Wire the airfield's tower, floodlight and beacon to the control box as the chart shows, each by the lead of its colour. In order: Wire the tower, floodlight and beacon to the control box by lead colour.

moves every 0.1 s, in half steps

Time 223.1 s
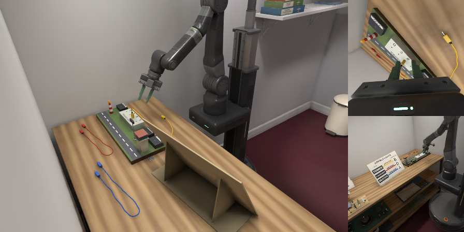C531 R452642525454586477589545489030e545534566

R539502505549480512500
R545508502553482512500
R548516501556482508500
R550524500559482505500
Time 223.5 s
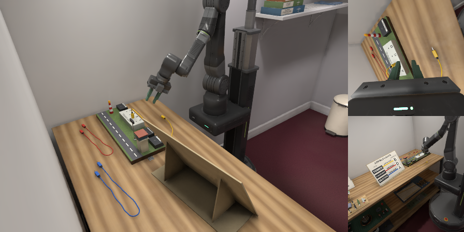C531 R462644525448586504584550521030e547534564

R552530499559484501500
R552534499559484494500
R550540500558486488500
R545542502557488482500
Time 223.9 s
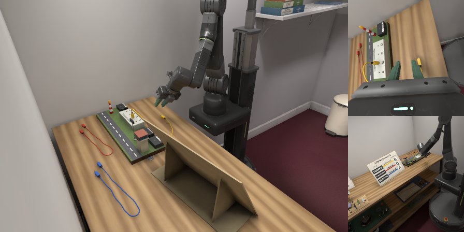C531 R473651525448578535581531549030e541536550

R533540505550490480500
R518534507542492482500
R508526509529494485500
R503516507516498491500
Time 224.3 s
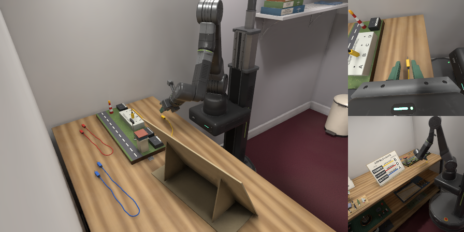C531 R478659526455570555580503560030e535541533

R502506504507500495500
R501502502
R499500503500500500500
hold
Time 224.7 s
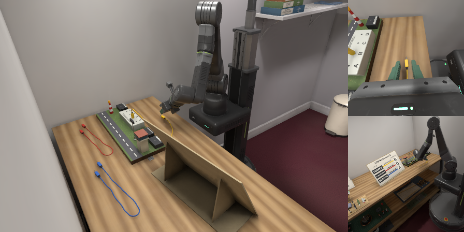C531 R478660526456569557580500561030e534542531

hold
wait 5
R495508509
R491520515497500499500
R490536517
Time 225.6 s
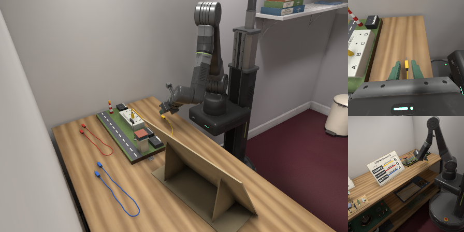C531 R477662528457570557580500561030e533543531

R492546517497500499500
R493540509
R498526505
R501512502
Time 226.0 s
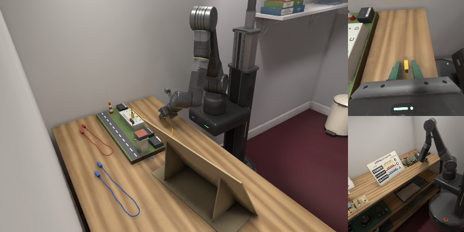C531 R476670530457571556580500561030e528546525

hold
hold
R500500500500500500470
hold
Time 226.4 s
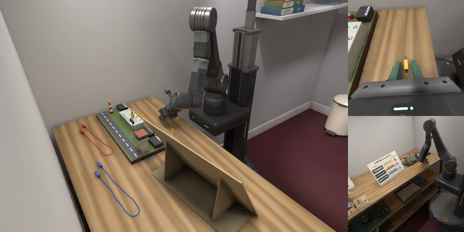C531 R476670530457571556580500561030e528547525

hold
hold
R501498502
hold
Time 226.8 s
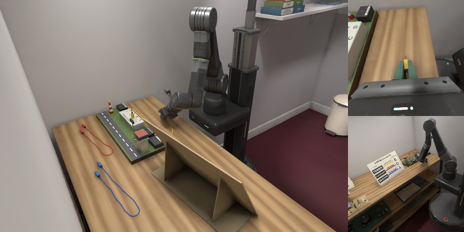C531 R476670530457571556580500561011e528547525

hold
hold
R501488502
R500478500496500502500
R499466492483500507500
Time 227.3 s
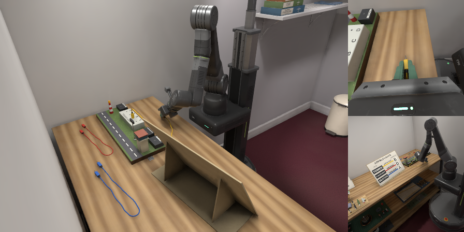C531 R476667530456571555580503561011e529545527

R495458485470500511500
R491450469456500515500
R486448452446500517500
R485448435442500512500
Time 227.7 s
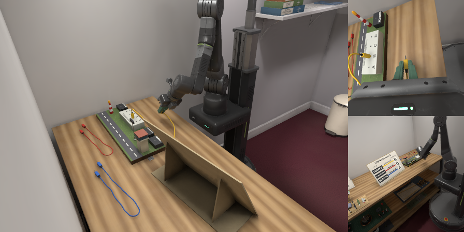C531 R473657521448581528578531554011e538538544

R483450425440500508500
R484454418440502502500
R487460414441502495500
R488464412441504489500
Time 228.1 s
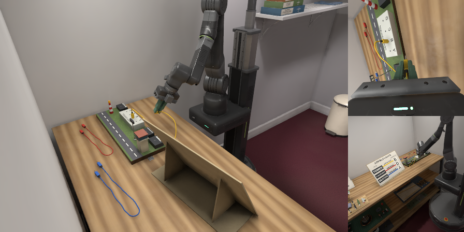C531 R470647503449585492579551534011e544535556

R490470413443506483500
R494476415447506477500
R497482418450508476500
R500490424457508475500
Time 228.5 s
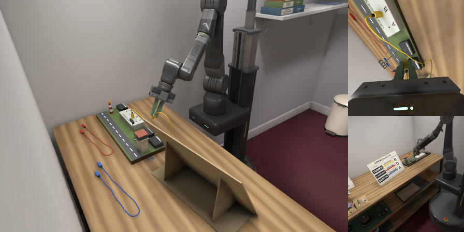C531 R469643485461583461588546509011e543535556

R501496432464508472500
R502502440468508470500
R506508447470508467500
R508516453471508464500
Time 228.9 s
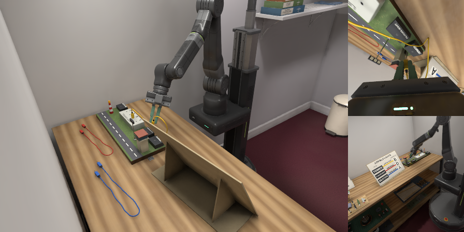C531 R469644472476579444597526495011e538536551

R508524457473508462500
R507530471476506465500
R506532484480504469500
R504528494488502481500
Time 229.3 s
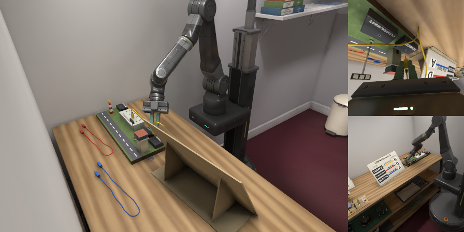C531 R470650466491573432599501488011e528539545

R502522499
R503514503
hold
hold
hold
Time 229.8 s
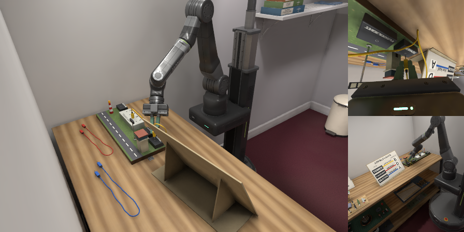C531 R470653466492572431599500488011e526540544

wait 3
R500500500
R500502500
R500506500
R501508502
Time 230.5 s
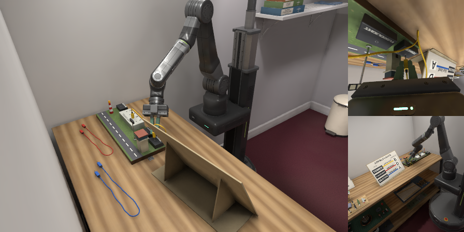C531 R470654466492572432599500488011e525541543

R501508502
R501508502
R501510502
R501510502
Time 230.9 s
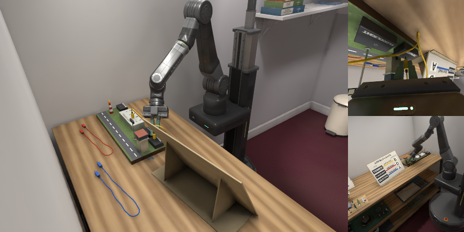C531 R470656466492572431599500488011e524541542

R501512502
R501512502
R501514502
R501514502
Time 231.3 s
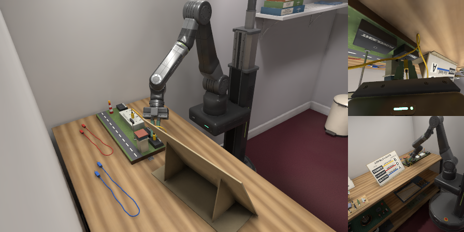C531 R470657466492572431599500488011e523542541

R501518502
R501520502
R501518502
R501514502
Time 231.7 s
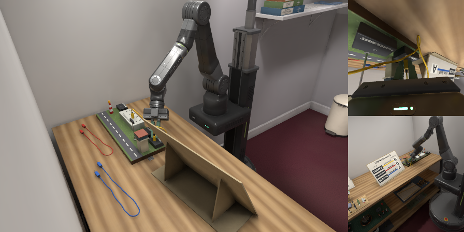C531 R470658466492571430599500488011e521542541

hold
hold
R501508502
R501504502504500500514
hold
